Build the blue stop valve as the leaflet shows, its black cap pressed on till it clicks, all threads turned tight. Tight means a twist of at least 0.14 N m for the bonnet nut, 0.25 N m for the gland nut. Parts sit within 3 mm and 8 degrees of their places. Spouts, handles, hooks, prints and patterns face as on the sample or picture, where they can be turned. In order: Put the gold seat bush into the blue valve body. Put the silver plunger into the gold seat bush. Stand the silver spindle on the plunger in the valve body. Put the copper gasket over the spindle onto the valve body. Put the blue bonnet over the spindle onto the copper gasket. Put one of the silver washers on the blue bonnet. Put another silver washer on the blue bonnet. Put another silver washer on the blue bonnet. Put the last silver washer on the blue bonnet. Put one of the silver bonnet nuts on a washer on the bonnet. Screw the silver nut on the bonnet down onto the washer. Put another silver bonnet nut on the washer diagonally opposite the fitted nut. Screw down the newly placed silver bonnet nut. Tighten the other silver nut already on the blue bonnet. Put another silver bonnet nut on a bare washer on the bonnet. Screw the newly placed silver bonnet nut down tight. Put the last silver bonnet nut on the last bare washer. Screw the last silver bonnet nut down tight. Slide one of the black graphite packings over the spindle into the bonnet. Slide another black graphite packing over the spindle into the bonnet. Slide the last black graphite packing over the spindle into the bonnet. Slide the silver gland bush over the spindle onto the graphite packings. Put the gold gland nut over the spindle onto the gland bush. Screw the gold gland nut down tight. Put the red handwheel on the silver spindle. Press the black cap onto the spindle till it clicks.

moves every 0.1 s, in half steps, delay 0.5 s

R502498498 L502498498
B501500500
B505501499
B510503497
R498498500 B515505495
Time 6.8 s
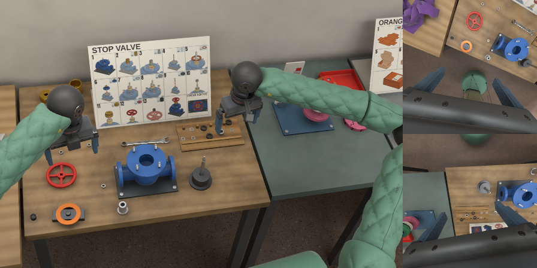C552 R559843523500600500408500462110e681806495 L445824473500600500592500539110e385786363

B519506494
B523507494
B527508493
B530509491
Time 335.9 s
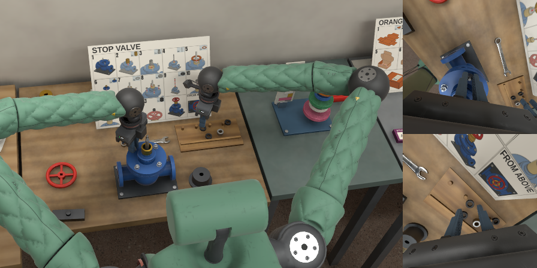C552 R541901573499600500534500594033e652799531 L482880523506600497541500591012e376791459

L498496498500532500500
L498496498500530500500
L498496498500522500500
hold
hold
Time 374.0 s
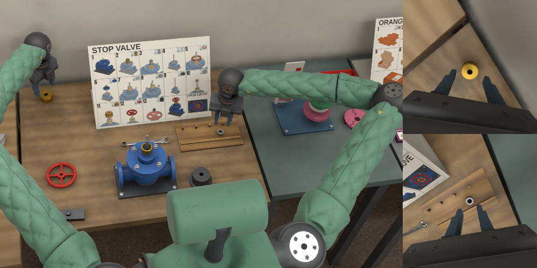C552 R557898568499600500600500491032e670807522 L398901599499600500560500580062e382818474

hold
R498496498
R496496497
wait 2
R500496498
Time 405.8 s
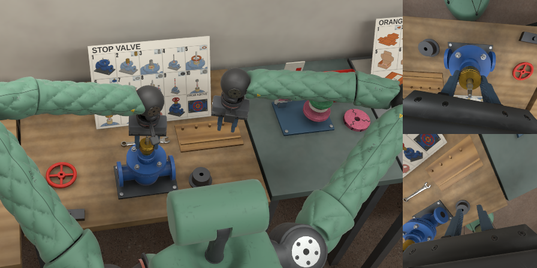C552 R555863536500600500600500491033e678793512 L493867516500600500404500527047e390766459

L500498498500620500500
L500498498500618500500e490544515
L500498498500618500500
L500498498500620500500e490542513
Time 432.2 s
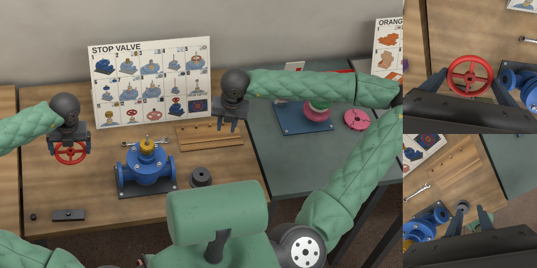C552 R554863535500600500600500491033e678793512 L438872515500600500599500512099e351807424

L609424498500496500500e564446576
L601432499500494498500e561452567
L591446498e556460559
L578462498502496500500e553470554
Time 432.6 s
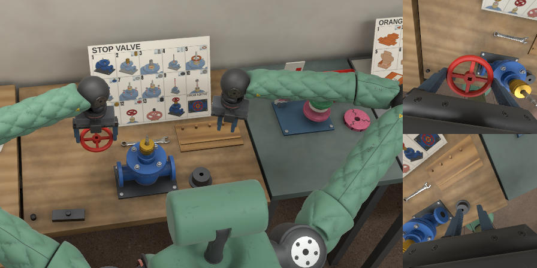C552 R555863536500600500600500491033e678793512 L460856515499600500599501516099e361795438

L562482498502496500500e544482547
L548500498e533496540
L528520498500498498500e520510532
L516532498e511518525
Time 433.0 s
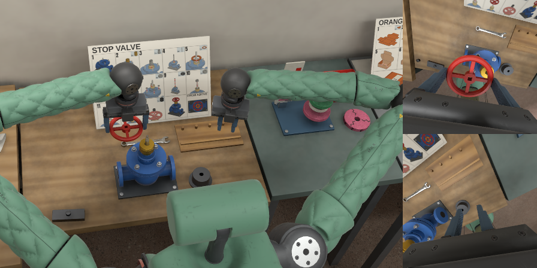C552 R555863536500600500600500491033e678793512 L483842516500600500598500520099e373784451

L506534497
L501528496
L498514496
hold
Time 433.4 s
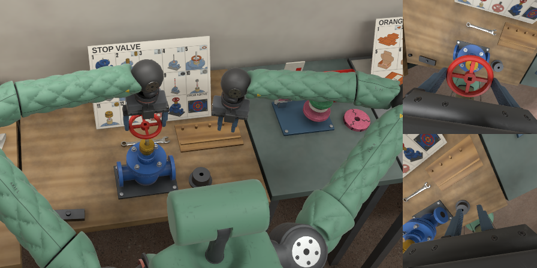C552 R555863536500600500600500491033e677793512 L492842516500600500598500522099e380781459

hold
hold
hold
hold
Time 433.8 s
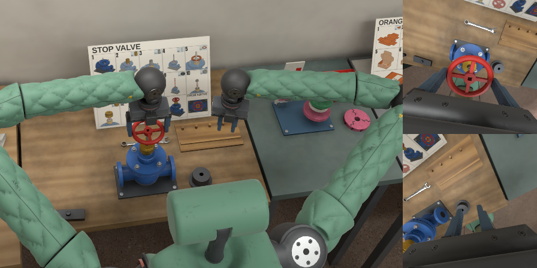C552 R555863536500600500600500491033e678793512 L493849516500600500598500522099e380783460

L498496496
hold
L498496496
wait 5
L498500496
L498504498
L500506498
L500506498
L499506496
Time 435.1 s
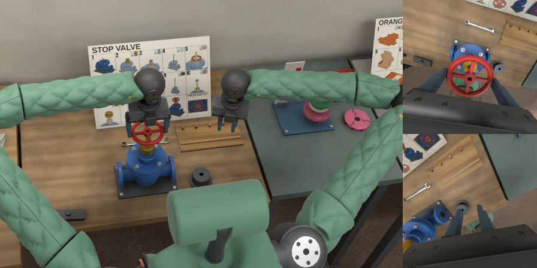C552 R555863535500600500600500491033e678793512 L493849516500600500598500522099e380784460

L498506496
L498506496
L500506498
L500508498
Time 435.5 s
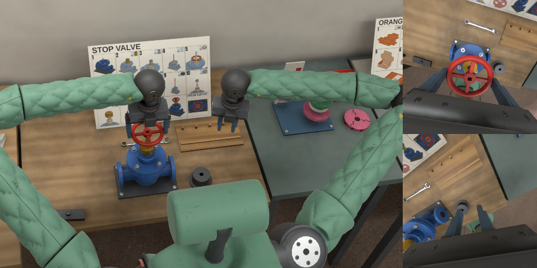C552 R555863536500600500600500491033e678793512 L493850516500600500598500522099e380785461

L500508498
L498506498
L498506496
L499508496
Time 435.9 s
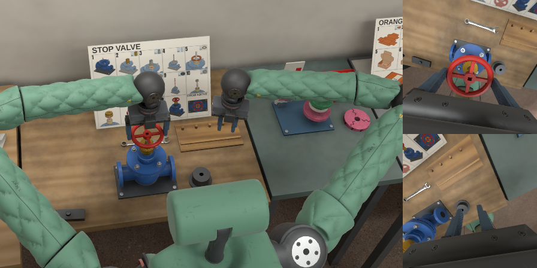C552 R555863535500600500600500491033e678793512 L493852516500600500598500522099e380786461

L499508496e505506507
L500506498
L498506498
L498504498
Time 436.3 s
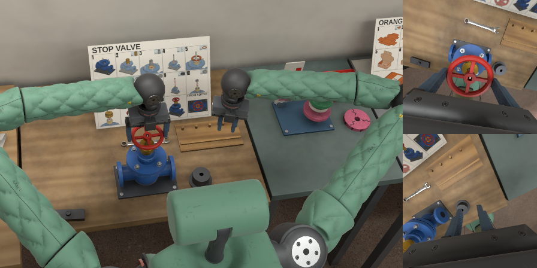C552 R555863536500600500600500491033e678793512 L493855516500600500598500522099e379787461

hold
hold
L499500496500500500511
hold
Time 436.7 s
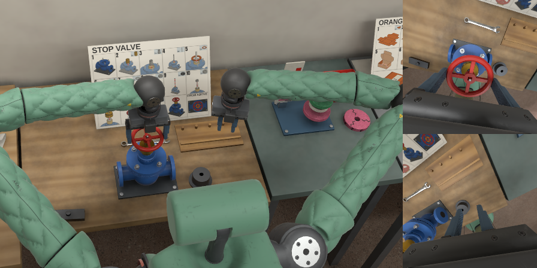C552 R555863535500600500600500491033e678793512 L493857516500600500598500522099e380787462

hold
hold
hold
hold
L498478498
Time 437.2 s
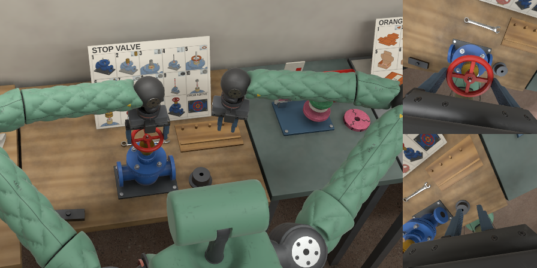C552 R555863535500600500600500491033e678793512 L493857516500600500598500522110e380788462

L498458498
L496444497
L491446491e500480488
L478454487
L461468479500500500460
L442490471500500500460
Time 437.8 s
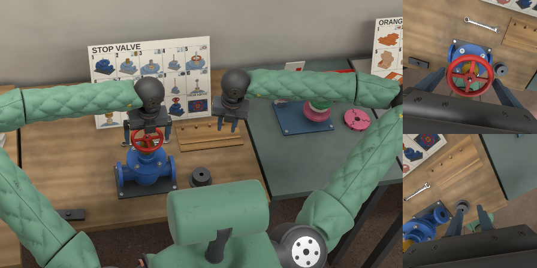C552 R555863536500600500600500491033e678793512 L492855516500600500598500522110e380786461

L429508465500500500460e449526446
L414528459500500500460e439538433
L403540454500500500460e433548422
L397550451500500500460e432556412
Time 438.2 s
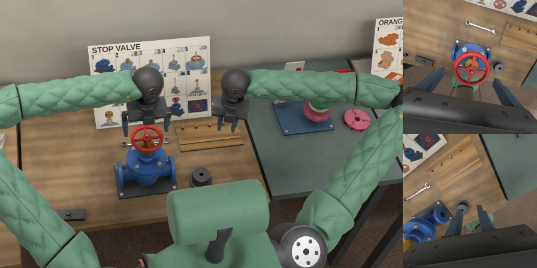C552 R555863535500600500600500491033e678793512 L488845514500600500598500522110e377783455

L392556447e433560402
L394558447e441562401
L393558449e444564394
L393558449e449566390
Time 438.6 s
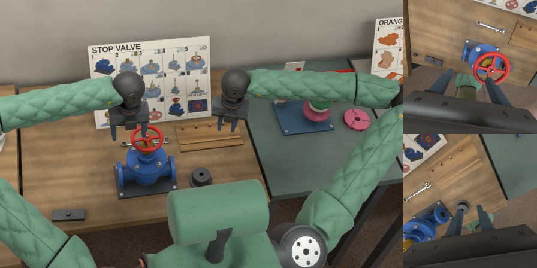C552 R555863535500600500600500491033e678793512 L472850506500600500598500522066e364789441

L392558447e457566385
L392558447e465564382
L397556451e476558388
L399558453
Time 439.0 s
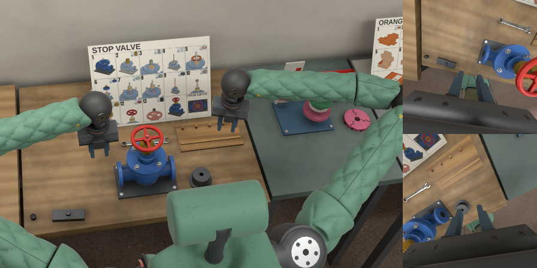C552 R555863535500600500600500491033e678793512 L453860497500600500598500522030e351801418

L408562455
L420566460
L431568467
L453566478
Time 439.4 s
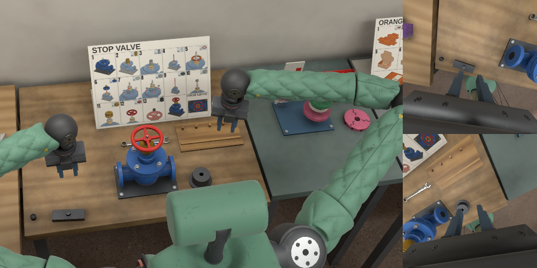C552 R554863535500600500600500491033e678793512 L430873487501600500598499522030e343815391

L470562484
L485554492
L496538497500500502500
L500520498
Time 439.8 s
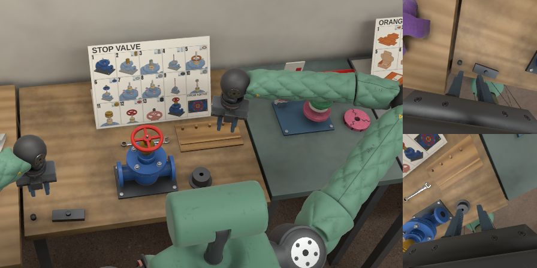C552 R554863535500600500600500491033e678793512 L410888477501600500598499522030e342826371

L502504498
hold
hold
L502496500
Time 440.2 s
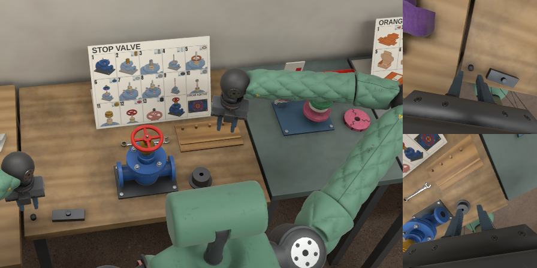C552 R554863535500600500600500491033e678793512 L406900475500600500598500522030e342829367

hold
L504496501
L506496501
hold
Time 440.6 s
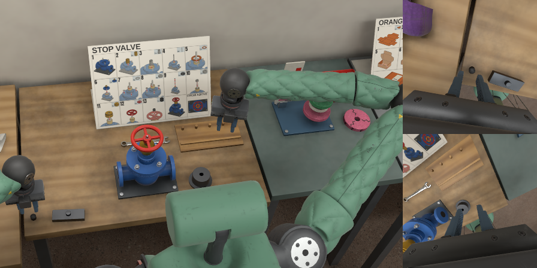C552 R554863535500600500600500491033e677793512 L405901475500600500598500522030e342829367

hold
hold
hold
hold
hold
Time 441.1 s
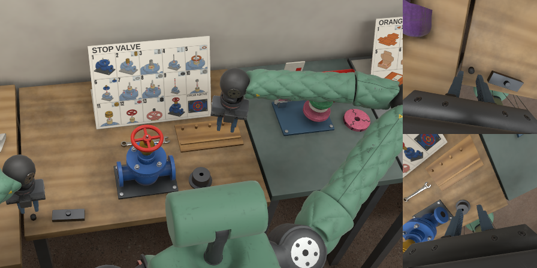C552 R554863535500600500600500491033e677793512 L406901475500600500598500522030e342829368

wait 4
L504512498e500494514
L506530497
L508540497
L506542497
L504536498
L502526500
L502512500
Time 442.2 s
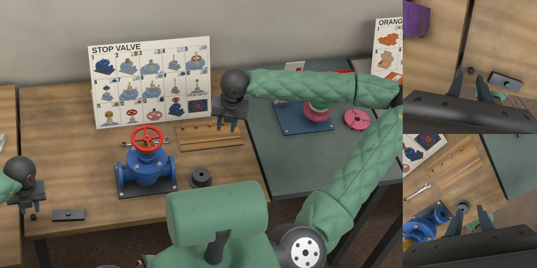C552 R554863535500600500600500491033e677793512 L406904475500600500598500522030e342829368

hold
hold
hold
L502496498500500500470
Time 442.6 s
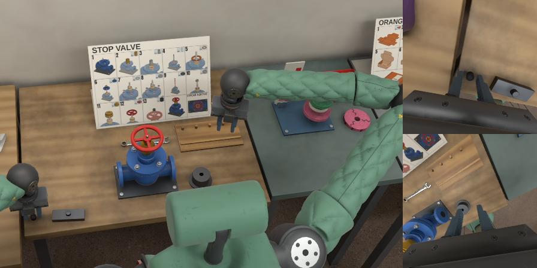C552 R554863535500600500600500491033e677793512 L407912475500600500598500522030e341830370

hold
hold
hold
hold
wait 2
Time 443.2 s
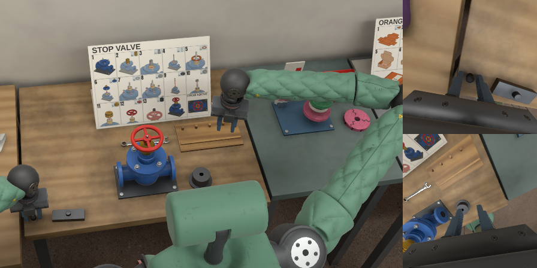C552 R554863535500600500600500491033e677793512 L407913475500600500598500522029e341831370

hold
L502480500
L504460499
L510438503
L517426506
L530414512e501474536
L543410519e501462552
